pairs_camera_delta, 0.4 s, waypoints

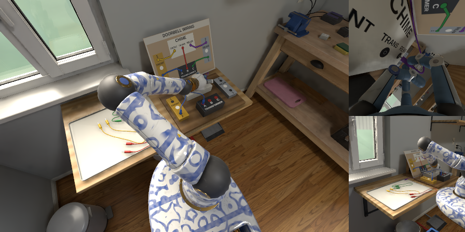R 173 -200 863, 53 -29 79, 34 -78 -52, 18, tips 0 28 102, 11 4 138, -11 3 138. Base. Camera 1539, 0 -55 -84

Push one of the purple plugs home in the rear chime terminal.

position x=+0 y=+2 z=+4 rotation rx=-0.1 ry=+0.0 rz=+0.0 grip=-15 thumb thumb_x=+0 thumb_y=+0 thumb_z=-1 index index_x=-13 index_y=-3 index_z=-7 middle middle_x=+13 middle_y=-3 middle_z=-7 | base forward=+1 left=+0 turn_left=+0.0
